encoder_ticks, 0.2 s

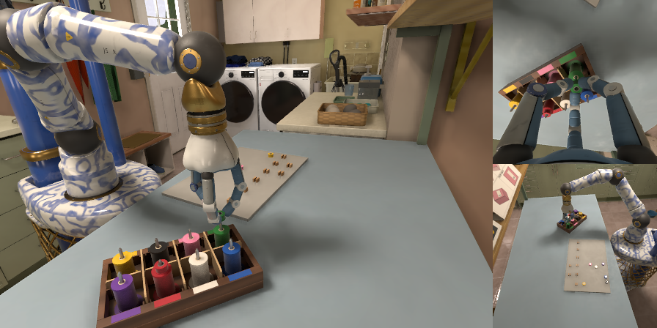R joints 38 44 60 80 -38 77 23, 584 -18 101, 1 1 -100, 100 1 1, 13, tips 0 -11 146, 13 8 146, -14 8 146. Torso joints 484. Base. Camera 876 -316 365, -55 74 -39, 81 58 -5
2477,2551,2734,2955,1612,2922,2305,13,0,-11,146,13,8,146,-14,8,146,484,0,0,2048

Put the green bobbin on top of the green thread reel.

2476,2555,2729,2967,1608,2908,2309,0,0,0,139,-2,0,138,2,-1,137,484,0,0,2048
